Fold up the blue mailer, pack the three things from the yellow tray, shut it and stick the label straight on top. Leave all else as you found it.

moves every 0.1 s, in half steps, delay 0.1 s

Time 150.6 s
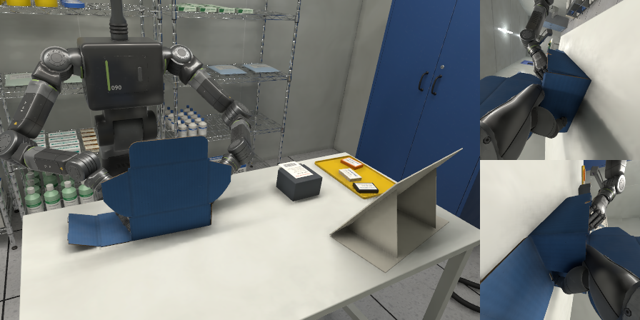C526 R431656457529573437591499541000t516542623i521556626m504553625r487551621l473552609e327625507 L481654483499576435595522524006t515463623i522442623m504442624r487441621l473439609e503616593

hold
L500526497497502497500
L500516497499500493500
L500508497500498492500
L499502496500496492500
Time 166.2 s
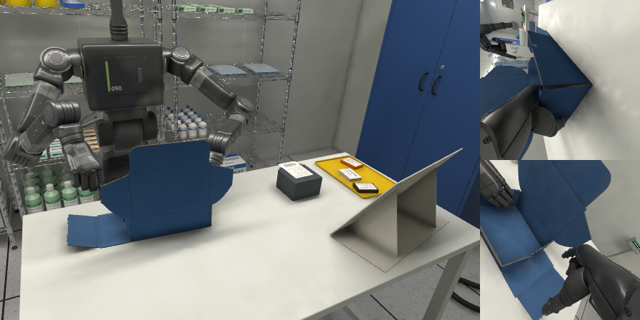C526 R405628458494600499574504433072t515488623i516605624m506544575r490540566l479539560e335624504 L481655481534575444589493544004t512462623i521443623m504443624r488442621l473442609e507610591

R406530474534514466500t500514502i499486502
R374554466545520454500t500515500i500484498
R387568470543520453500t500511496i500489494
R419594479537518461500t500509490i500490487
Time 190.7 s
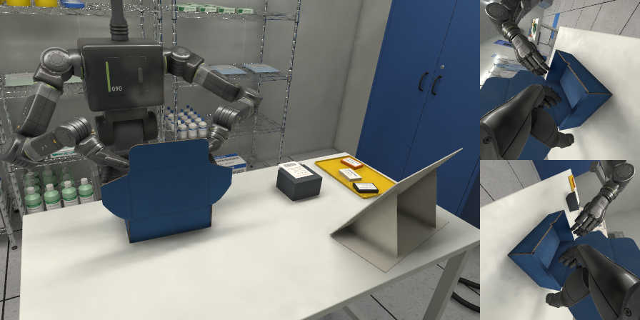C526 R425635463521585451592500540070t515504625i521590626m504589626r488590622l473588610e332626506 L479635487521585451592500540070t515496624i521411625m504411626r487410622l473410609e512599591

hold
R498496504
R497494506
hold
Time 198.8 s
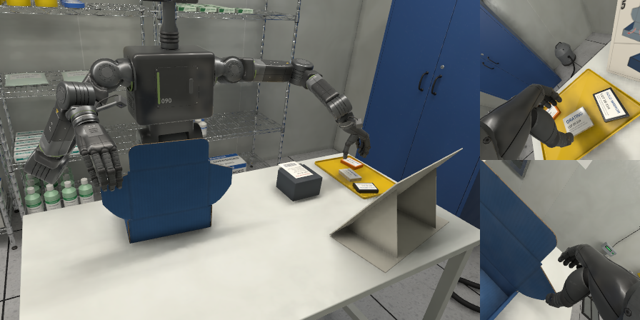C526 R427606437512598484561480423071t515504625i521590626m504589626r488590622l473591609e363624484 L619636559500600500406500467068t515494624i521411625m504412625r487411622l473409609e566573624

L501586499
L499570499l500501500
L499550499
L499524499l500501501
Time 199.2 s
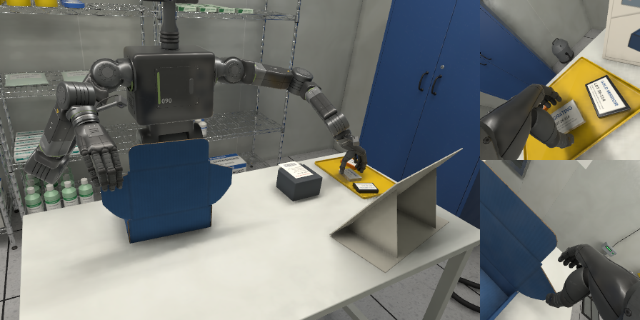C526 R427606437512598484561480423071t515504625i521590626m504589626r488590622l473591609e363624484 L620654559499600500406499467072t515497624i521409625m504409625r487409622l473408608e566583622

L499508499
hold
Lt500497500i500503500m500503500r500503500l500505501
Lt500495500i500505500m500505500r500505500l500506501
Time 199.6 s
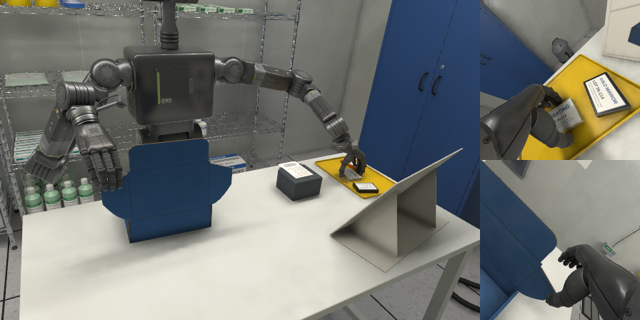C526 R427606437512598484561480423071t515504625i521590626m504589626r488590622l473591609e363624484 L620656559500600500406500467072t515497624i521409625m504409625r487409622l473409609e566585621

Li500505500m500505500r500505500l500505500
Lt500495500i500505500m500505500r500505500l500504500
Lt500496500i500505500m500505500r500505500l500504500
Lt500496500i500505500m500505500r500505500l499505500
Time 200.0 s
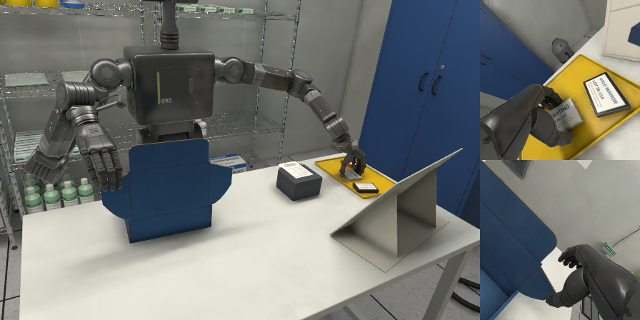C526 R427606437512598484561480423071t515504625i521590626m504589626r488590622l473591609e363624484 L620656559500600499406500467060t515491624i521416625m504416625r487415622l473416609e566585621

Lt500496500i500505500m500505500r500505500l500504500
Lt500496500i500505500m500505500r500505500l500504500
Lt500501500i500505500m500505500r500505500l500505500
Lt500497500i500501500m500500499r500505500l500502500
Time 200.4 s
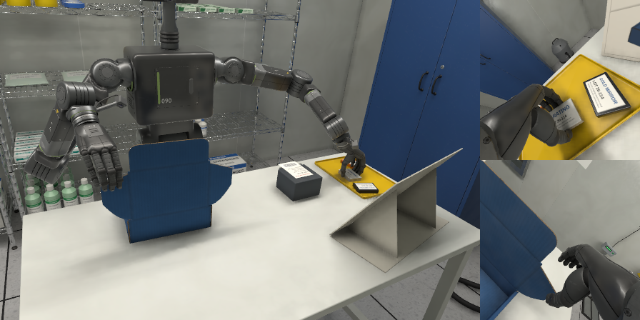C526 R427606437512598484561480423071t515504625i521590626m504589626r488590622l473591609e363624484 L620656559500600499406500467053t515489624i521421625m504421626r487421622l473422609e566585621

Lt501489499i500502499m500500499r500501500
Lt501483498i500504499m500501499r500501500
Lt500484498i500506499m500503499
Lt500485498i500509499m500506499l500502500
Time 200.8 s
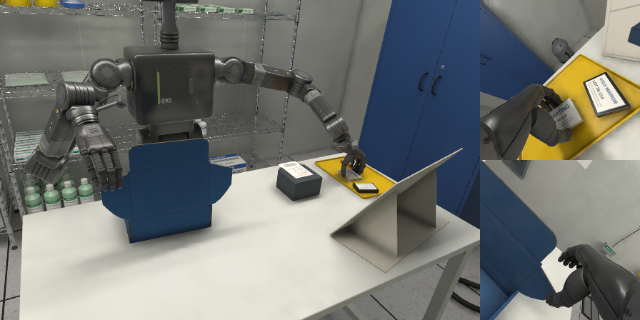C526 R427606437512598484561480423071t515504625i521590626m504589626r488590622l473591609e363624484 L620656559500600499406499467051t516486624i521421625m504421625r487422622l473423609e566585621

hold
Lt499485498
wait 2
L490446495500502500500
L475394487500504500500
L446370473500514497500
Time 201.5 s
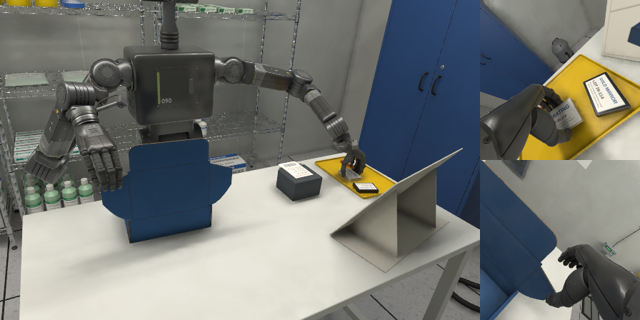C526 R427606437512598484561480423071t515504625i521590626m504589626r488590622l473591609e363624484 L619654559499600499406499467050t515487624i521421625m504421625r487422622l473425609e566584621

L411394456500526500500
L382426442501534501500
L367452431501536501500
L358474427500536500500
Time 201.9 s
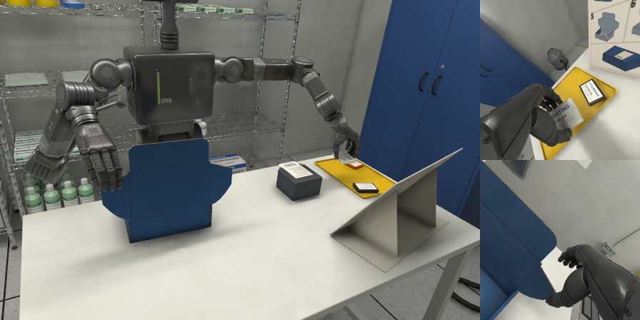C526 R427606437512598484561480423071t515504625i521590626m504589626r488590622l473591609e363624484 L604633552500600499402500481050t515487624i521421625m504421625r487422622l473425609e566571624

L354484425499536501500
L352488424500536503500
L352490424501536501500e502616409
L365492428500534500500e501588400
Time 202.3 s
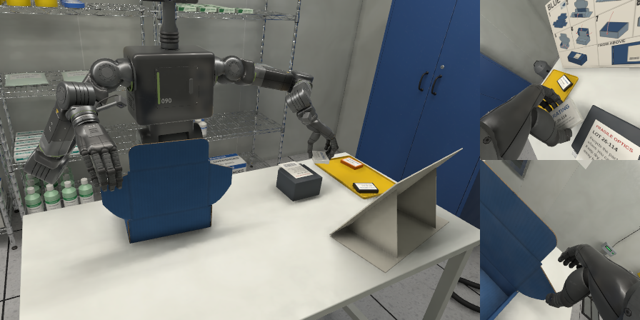C526 R427606437512598484561480423071t515504625i521590626m504589626r488590622l473591609e363624484 L577629538500600499400500505050t515487624i521421625m504421625r487422622l473425609e567588617

L383494439500530500500e505544404
L391496442500528500500e515498403
L394496445501526501500e522462396
L394496445500526503500e520444388
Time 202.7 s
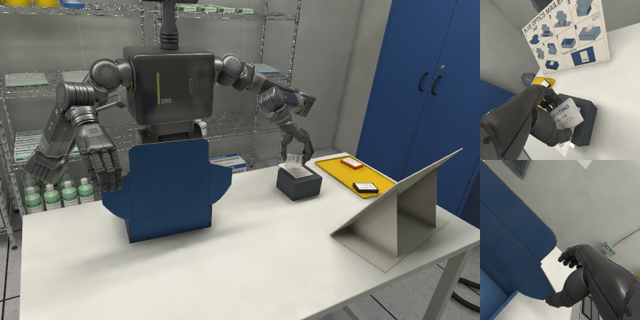C526 R427606436512598484561480423071t515504625i521590626m504589626r488590622l473591609e363624484 L552628525501600499403501526050t515487624i521421625m504421625r487422622l473425609e568599597

L389498444500528503500e509446376
L374498436500532503500e491448354
L362496431500534500500t498485498r501503499e468456334
L356496428500534500500e450452332
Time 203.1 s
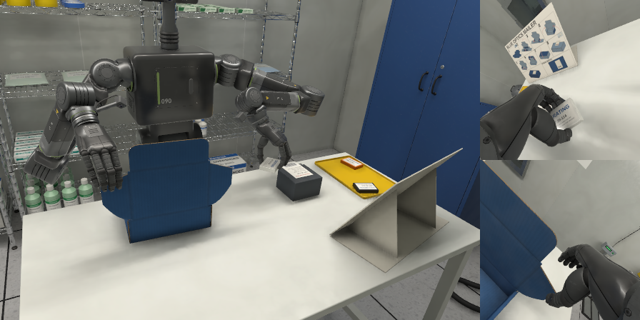C526 R427606436512598484561480423071t515504625i521590626m504589626r488590622l473591609e363624484 L530628514500600499410500544050t515487624i521421625m504421625r487422622l473425609e569589572

L358496429501534501500e434440341
L362496431501534501500e422418355
L364496434499534501500e410406371
L370498437499532501500e403398391
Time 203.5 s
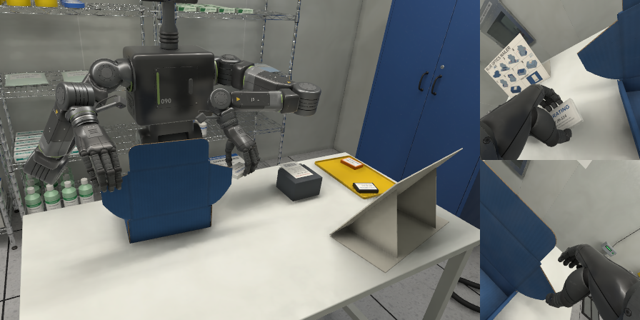C526 R427606436512598484561480423071t515504625i521590626m504589626r488590622l473591609e363624484 L502628500500600500423500563050t514487624i521422625m504421625r488421621l473425609e557577541

L374496439499532501500e395420409
L380498439500530500500e400460426
L385496442500530503500e407494442
L389500447500528503500e419522452
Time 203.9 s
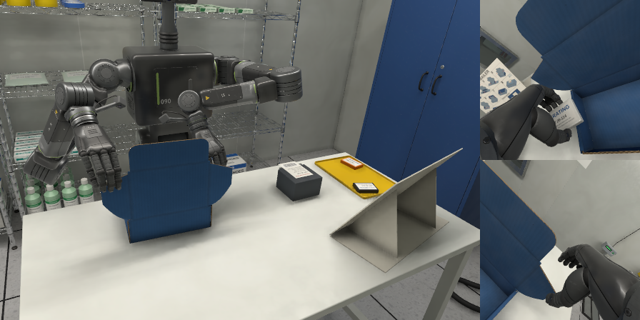C526 R427606436512598484561480423071t515504625i521590626m504589626r488590622l473591609e363624484 L477628488501600500438501578050t514487624i521422625m504421625r488421621l473425609e537562522

L398500450499526501500e430552461
L403498453499526501500t500485498r500502500e435576470
L410500455499522501500e437564476
L417502459499516501500
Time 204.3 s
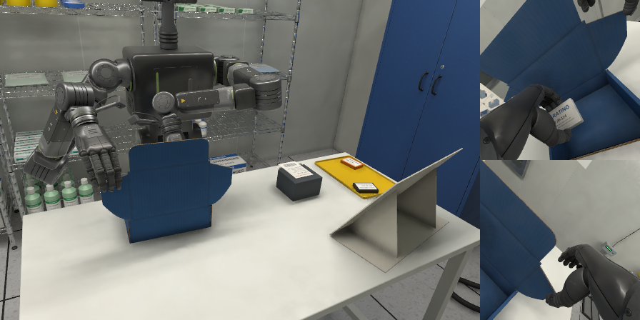C526 R427606436512598484561480423071t515504625i521590626m504589626r488590622l473591609e363624484 L456628477501600500453500588050t514487624i521422625m504421625r488421621l473425609e522570513

L427504464499510501500e433534483
L434506468e437536487
L449506476
L472502487
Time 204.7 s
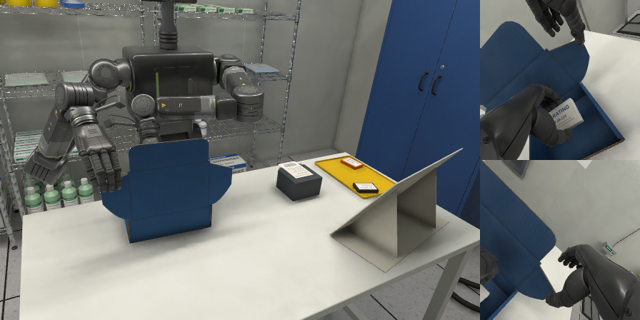C526 R427606436512598484561480423071t515504625i521590626m504589626r488590622l473591609e363624484 L441629469500600500461500592050t514487624i521422625m504421625r488421622l473425609e509577510

hold
hold
Lt501485498
hold
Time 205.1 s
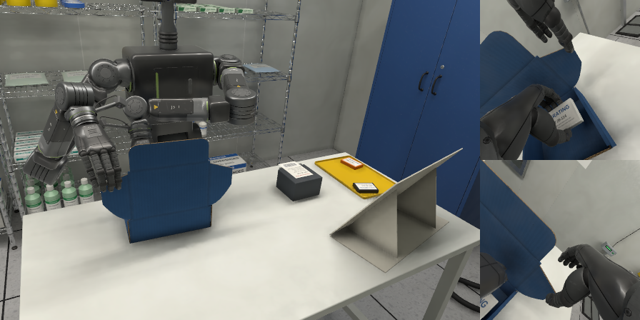C526 R427606436512598484561480423071t515504625i521590626m504589626r488590622l473591609e363624484 L437630468500600500460500592050t514487624i521422625m504421625r488421622l473425609e505578509

hold
hold
L504498504
hold
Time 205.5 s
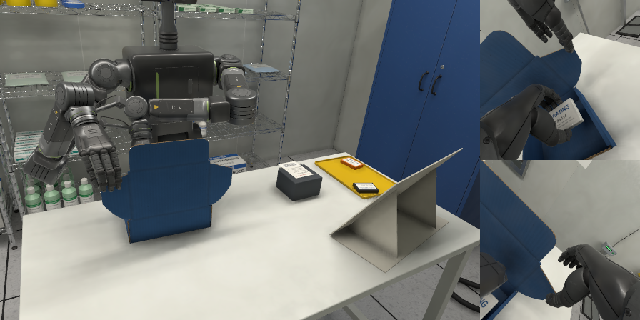C526 R427606436512598484561480423071t515504625i521590626m504589626r488590622l473591609e363624484 L437630468500600500460500592050t515487624i521422625m504421625r488421622l473425609e505578509

L504498504
hold
hold
L501528504e494526503
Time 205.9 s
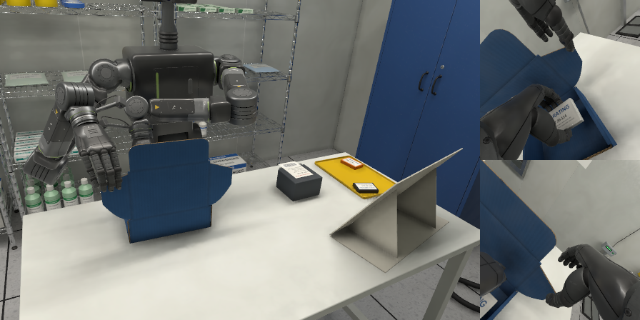C526 R427606436512598484561480423071t515504625i521590626m504589626r488590622l473591609e363624484 L437630468500600500460500592050t515487624i521422625m504421625r488421622l473425609e505578509

L503558506e498562510
L503580506e498590518
L503580503e495596524
L503578503e492592529
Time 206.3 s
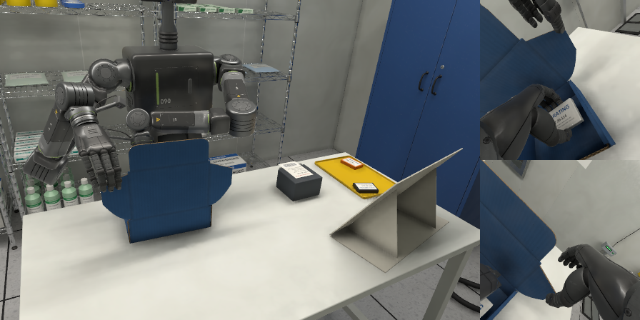C526 R427606436512598484561480423071t515504625i521590626m504589626r488590622l473591609e363624484 L438641468500600500460500592050t515487624i521422625m504421625r488421622l473425609e505588511

L503572503e490586531
L500554503e490570531
L500538503e490556525
L500518503e492530515
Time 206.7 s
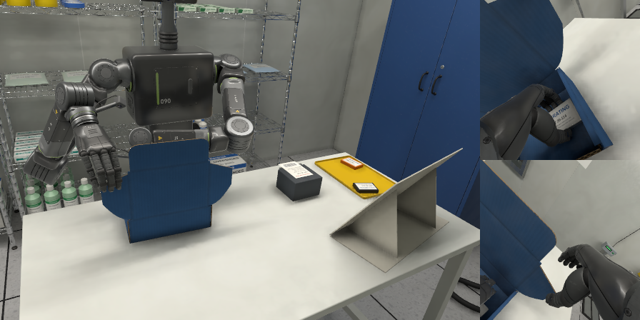C526 R427606436512598484561480423071t515504625i521590626m504589626r488590622l473591609e363624484 L438653468500600500460500592050t515487624i521422625m504421625r488421622l473425609e504605517

Lt501489499i500506500m501504500e497512506
Lt500496500i500502500m500501500r500501500
L501498501t500501500i500499500m500499500r500499500l500499500
Lt499501500i500499500r500498500l500498500
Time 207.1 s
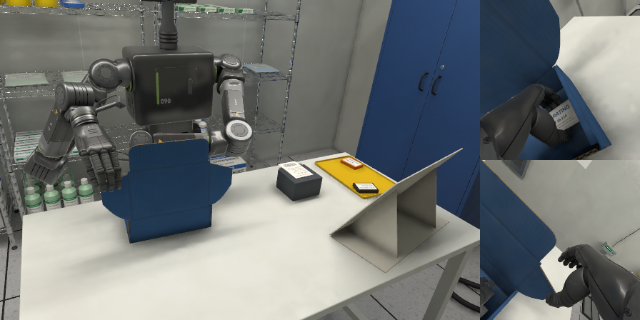C526 R427606436512598484561480423071t515504625i521590626m504589626r488590622l473591609e363624484 L438656469500600500460500592052t515488624i521421625m504421625r488421622l473425609e503609519

Lt500501500i500498500m500498500r500497500l500497500
Lt500502500i500498500m500497500r500497500l500497500
Lt500505500i500495500m500494500r500494500l500493500
Li500495500l500489500
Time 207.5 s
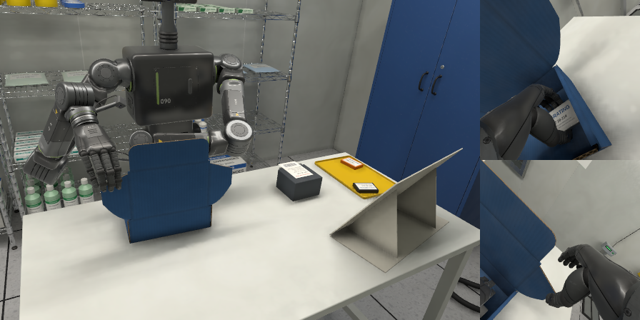C526 R427606436512598484561480423071t515504625i521590626m504589626r488590622l473591609e363624484 L438656468500600500460500592057t515490624i521418625m504418625r488418622l473422609e503609519

Lt500502500
hold
Lr500499500l500499500
hold
L501494501
L501470501
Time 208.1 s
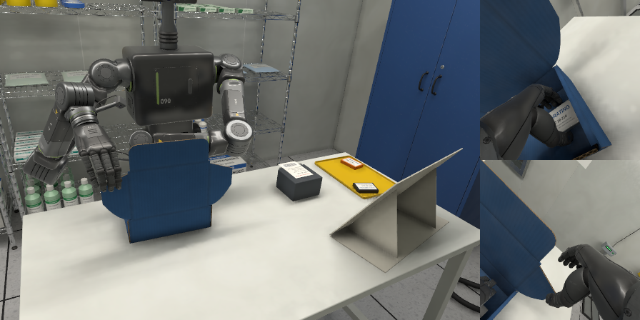C526 R427606436512598484561480423071t515504625i521590626m504589626r488590622l473591609e363624484 L438656468500600500460500592064t515493624i521414625m504414625r488413622l473411609e503609519

L501442501
L501424501
L500422503e501464483
L500422503e503444476
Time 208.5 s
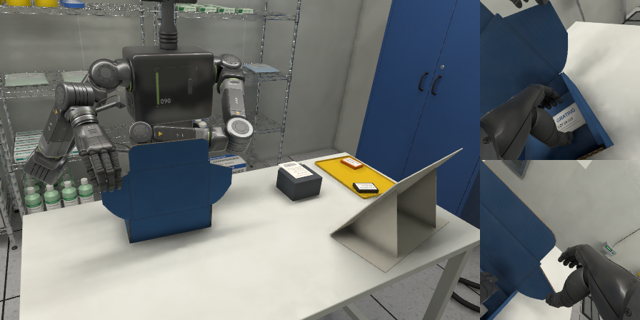C526 R427606436512598484561480423071t515504625i521590626m504589626r488590622l473591609e363624484 L438647468500600500460500592064t515493624i521414625m504414625r488413622l473411609e503606517

L508424506t500503500i500497500m500497500r500498500l500498499e513424472
L544436522500494500500t500508500i500491500m500492500r500492500l500493497e548410478
L587454540500484500500t500513500i500487500m500487500r500488500l499489496e582420495
L622472560500476500500t500512500m500488500r500489500e607428514
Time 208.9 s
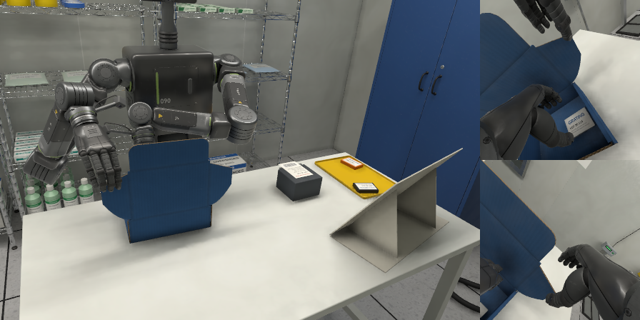C526 R427606436513598484561480423071t515504625i521590626m504589626r488590622l473591609e363624484 L440633470500600499460501591071t515496624i521410625m504410625r488410622l473411609e507593513

L632484571501474501500i500493500r500492500l499491496e611424527
L638492580501472499500e610400535
L640494583501468499500e609410549
L642494585501468499500e603412563
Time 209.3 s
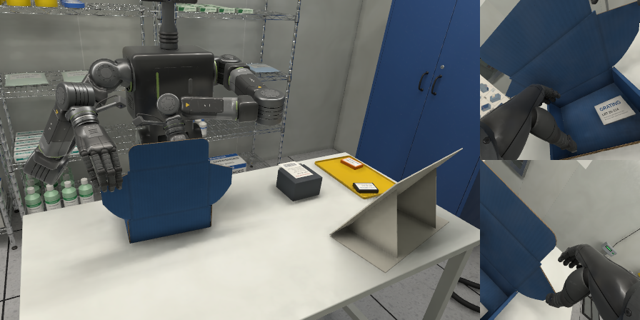C526 R427606436512598484561480423071t515504625i521590626m504589626r488590622l473591609e363624484 L465630482500600499445501584095t515508624i521398625m504399625r487398622l472399604e529577517

L645496585503468500500e601420578
L647496585503468500500e602436597
L650496585503466500500e605468615
L653498580503466500500e607492638
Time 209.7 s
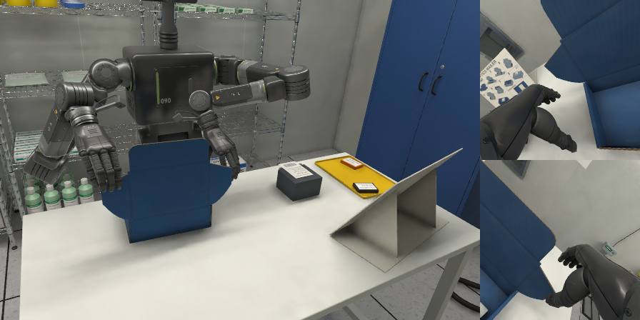C526 R427606436513598484561480423071t515504625i521590626m504589626r488590622l473591609e363624484 L492629498500600499429501570095t515508624i521398625m504399625r487398622l472398604e549561532

L655500573501466499500e597496655
L655502567500468500500e578500669
L656502561500468500500e561504677
L656500556500468500500e540516675
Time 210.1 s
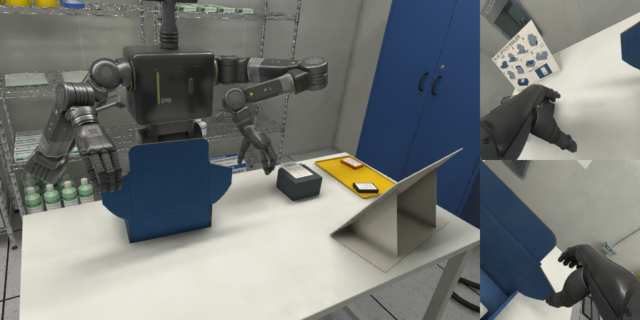C526 R427606436512598484561480423071t515504625i521590626m504589626r488590622l473591609e363624484 L522629512499600499415500552095t515508624i521398625m504399625r487398622l472398604e568560561

Re500498500 L655502548501468499500e522524661
L652504543500470497500e505526636
L650506537500472497500e495520613
L646504530499472499500e490512584
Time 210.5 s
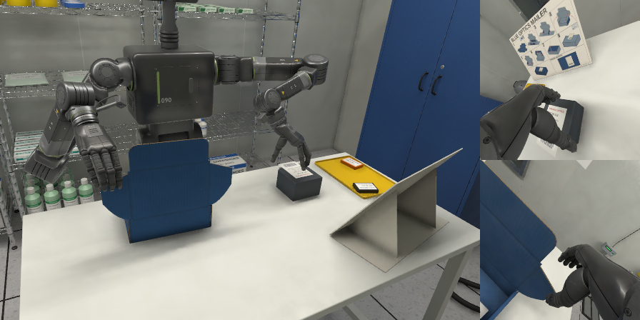C526 R427606436512598484561480423071t515504625i521590626m504589626r488590622l473591609e363624484 L549629520499600500407499536095t515508624i521398626m504399625r487398622l472398604e573564593

L642506525500472500500e490508560
L638506521500472500500
L635506521501474499500
L628506519500476497500
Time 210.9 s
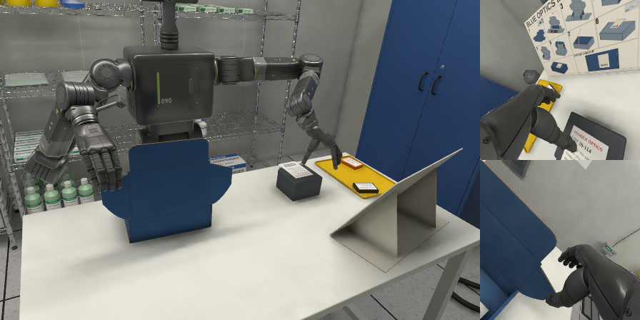C526 R427606436512598484561480423071t515504625i521590626m504589626r488590622l473591609e363624484 L581631526499600500401499515095t515508624i521398626m504399625r487398622l472398604e572566607

L619504518500476497500
L611504518499478499500
L604504516499480499500
L593506516499484499500e505496485
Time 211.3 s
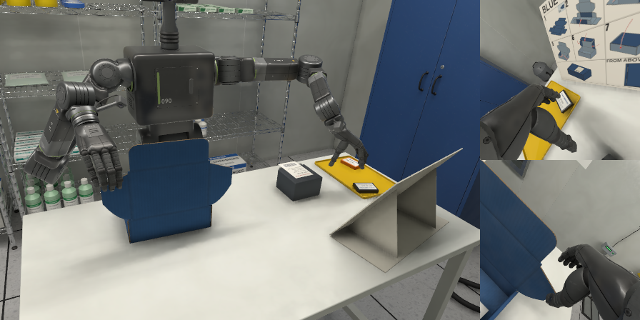C526 R427606436512598484561480423071t515504625i521590626m504589626r488590622l473591609e363624484 L605632530499600500400499499095t515508624i521398626m504399625r487398622l472398604e572567608

L583506514500488497500e505496482
L573506518e505498487
L560508516e502502490
L538504512
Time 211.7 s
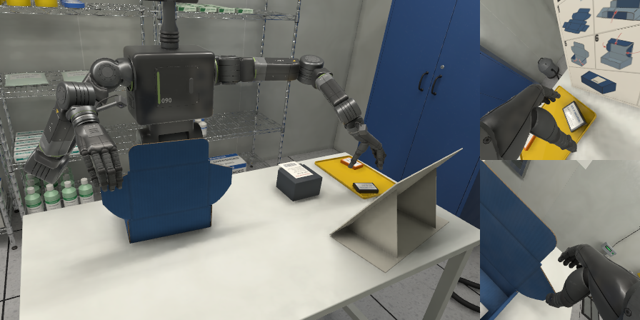C526 R427606436512598484561480423071t515504625i521590626m504589626r488590622l473591609e363624484 L621634533500600500400500491095t515508624i521398625m504399625r487398622l472398604e572567605

hold
hold
hold
hold
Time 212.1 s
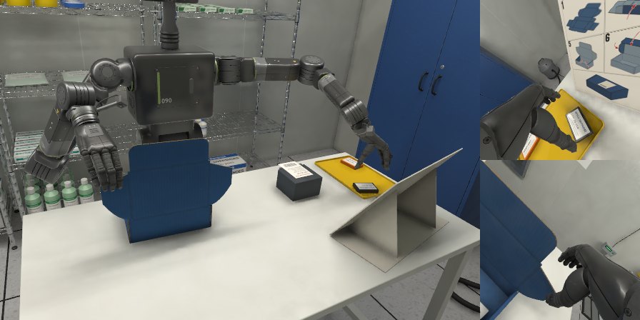C526 R427606436512598484561480423071t515504625i521590626m504589626r488590622l473591609e363624484 L628635535500600500400500491095t515508624i521398626m504399625r487398622l472398604e572567604

hold
hold
L496498498
hold
L496496498
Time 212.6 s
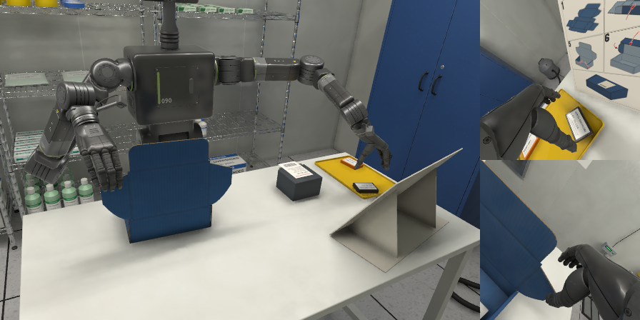C526 R427606436512598484561480423071t515504625i521590626m504589626r488590622l473591609e363624484 L627635535500600500400500491095t515508624i521398625m504399625r487398622l472398604e572567604

hold
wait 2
L500530500500498500500m500499500
L500564500
L500588500501498501500
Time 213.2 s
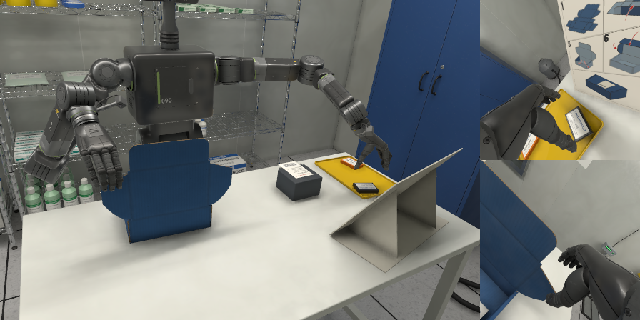C526 R427606436512598484561480423071t515504625i521590626m504589626r488590622l473591609e363624484 L627636535500600499400500490095t515508624i521398625m504398625r487398622l472398604e572567604

L499584499
L499570499t500501500
L497550500
L499524501
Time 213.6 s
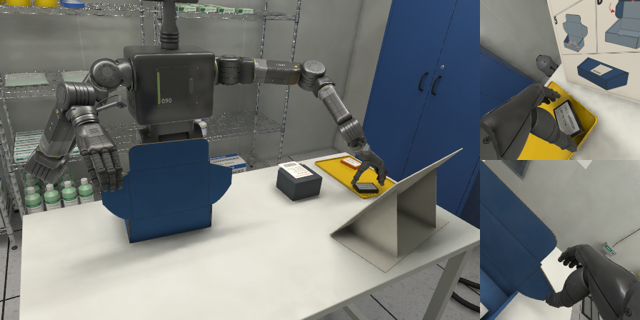C526 R427606436512598484561480423071t515504625i521590626m504589626r488590622l473591609e363624484 L627653535499600500401499490095t515508624i521398626m504398625r487398622l472398604e573571598

L497508500
Le500494497
Lt500496501m500503500r500502500l500502501
Lt500494501i500503500m500505500r500504500l500504502
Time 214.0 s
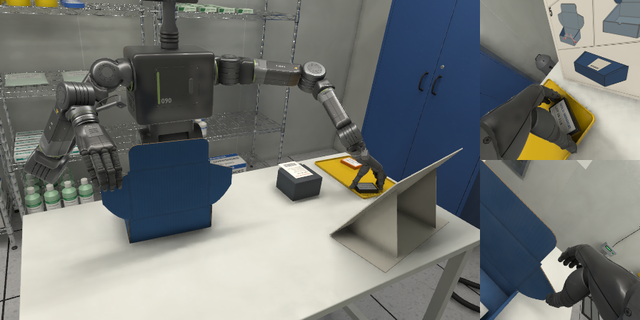C526 R427606436512598484561480423071t515504625i521590626m504589626r488590622l473591609e363624484 L627656535499600500401499490096t515509624i521398626m504398625r487398622l472398604e573572597

Lm500505500r500504500
Li500504499m500505500r500504500
Li500503499m500505500r500504500l500502501
Li500504500m500505500r500504500
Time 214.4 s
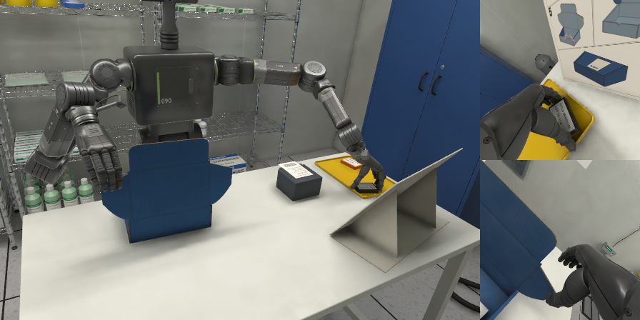C526 R427606436512598484561480423071t515504625i521590626m504589626r488590622l473591609e363624484 L627656535499600500401499490089t514507624i521402626m504404625r488402622l472402606e573571597

Lt501502500i500506500m500505500r500504500l500502501
Li500506500m500505500r500504500l500503501
Li500505500m500505500r500504500l500504502
Li500506500m500505500r500504500
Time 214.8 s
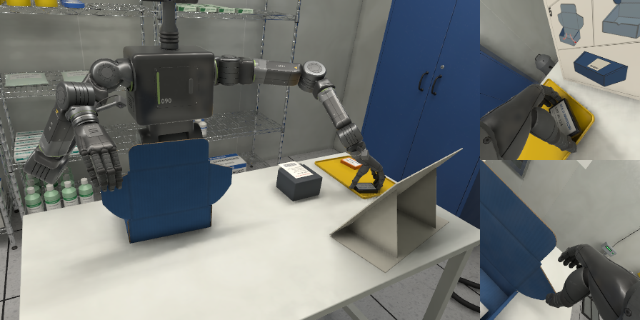C526 R427606436512598484561480423071t515504625i521590626m504589626r488590622l473591609e363624484 L627656535499600500401499490085t514509624i521409625m504410625r488407622l472405607e573571597

Li500506500m500505500r500505500l500505502
Li500506500m501500500r500505500l500508501
Lt501494501i500502500m501500500r500507500l500508501
Lt500489503i500503501m500501500
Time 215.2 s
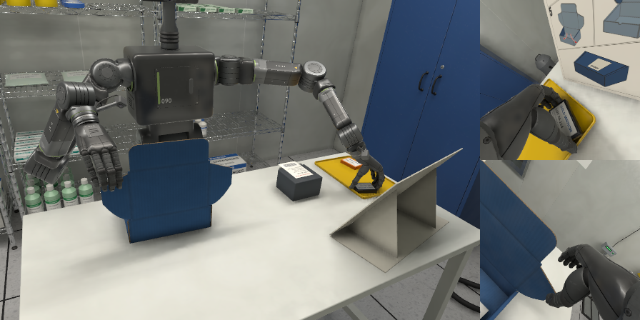C526 R427606436512598484561480423071t515504625i521590626m504589626r488590622l473591609e363624484 L627656535499600500401499490081t515510624i521414625m504414625r488413622l473412609e573571597

Lt500483503i500506500m500503499
Lt501483503i500507500m500503500r500502500
Lm500503500
Li500508500m500504500l500501500
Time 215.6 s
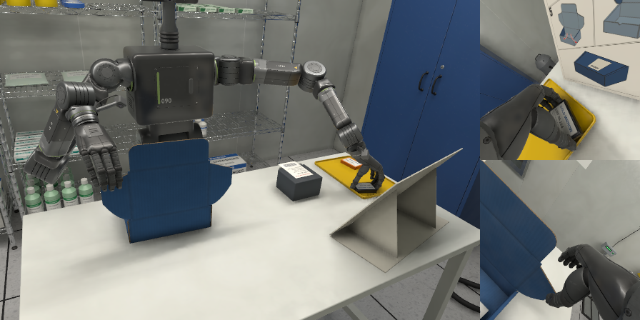C526 R427606436512598484561480423071t515504625i521590626m504589626r488590622l473591609e363624484 L627656535499600500401499490077t515506625i521415625m504414625r487416622l472416609e573571597

hold
hold
L489450497t501485502
L473400492501504499500
L444374480499514499500
